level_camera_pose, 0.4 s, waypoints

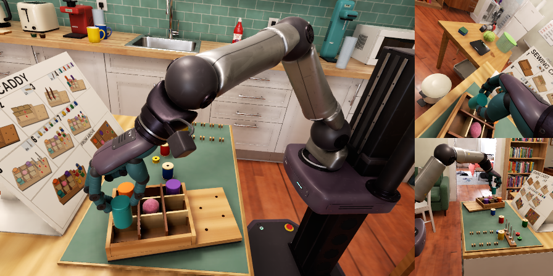R -118 325 303, 0 100 1, -97 0 -24, 26, tips 15 27 124, 24 68 125, 6 68 125, -10 42 56, -22 42 51. Base. Camera 1310, 5 52 85, 100 -10 0
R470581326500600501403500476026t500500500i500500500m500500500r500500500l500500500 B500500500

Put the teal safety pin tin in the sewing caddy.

R471583325500600501403500476012t501514496i499492498m500493497r499500500
